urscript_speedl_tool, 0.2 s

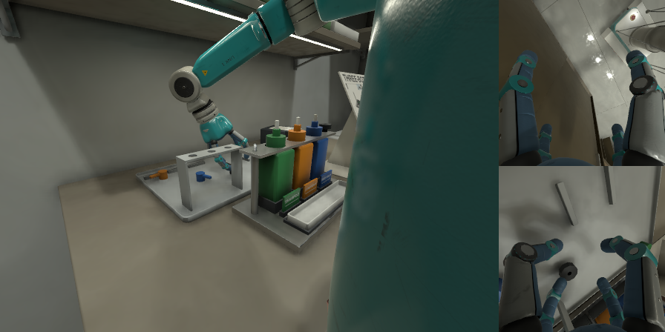R -43 173 531, 44 87 20, 85 -33 -40, 64, tips 0 -39 123, 39 0 123, 0 39 123, -39 0 123. L -445 -56 -292, 0 100 0, 51 0 86, 126, tips 0 73 123, 73 0 123, 0 -73 123, -73 0 123. Base. Head -60 20. Camera 222, 0 35 94, 100 0 0

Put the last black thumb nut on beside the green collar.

speedl(in_tool([0.006, 0.020, -0.004, 0.59, -0.26, -1.09]), a=5) # right
rq_move(125) # right
set_thumb([0.000, 0.000, 0.000]) # right
set_index([0.000, 0.000, 0.000]) # right
set_middle([0.000, 0.000, 0.000]) # right
set_ring([0.000, 0.000, 0.000]) # right
speedl(in_tool([0.000, 0.000, 0.000, 0.00, 0.00, 0.00]), a=5) # left
rq_move(0) # left
set_thumb([0.000, 0.000, 0.000]) # left
set_index([0.000, 0.000, 0.000]) # left
set_middle([0.000, 0.000, 0.000]) # left
set_ring([0.000, 0.000, 0.000]) # left
set_base([0.000, 0.000, 0.00])
set_head([0.00, 0.00])
